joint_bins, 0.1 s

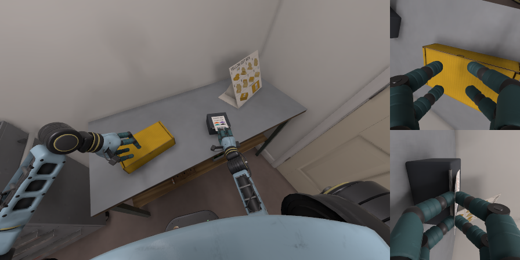R joints -23 -3 2 106 -33 -4 32, 506 -251 85, 98 -8 -18, 18 -1 98, 0, tips 19 -5 130, 19 6 130, -19 5 131, -19 -6 130. L joints 12 49 -15 127 66 -85 -18, 427 179 191, 26 -43 -86, -44 74 -50, 30, tips 18 23 131, 19 -23 131, -19 -23 131, -19 23 131. Torso joints 762. Base. Head -12 53. Camera 125 -15 654, 59 -13 -80, -21 -98 0

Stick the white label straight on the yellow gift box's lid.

126 130 127 133 129 124 128 0 128 128 128 128 128 128 128 128 128 128 128 128 128 128 128 128 128 128 128 68 128 128 128 128 128 128 128 128 128 128 128 128 128 128 128 128 128 128
